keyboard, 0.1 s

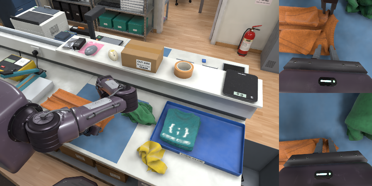R -193 958 780, 3 98 18, 89 5 -45, 18. L -259 956 646, 22 82 53, 89 5 -45, 28. Base. Camera 975, -1 72 70, 100 1 0

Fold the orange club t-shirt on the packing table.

R> a1 x8 L> a1 x10
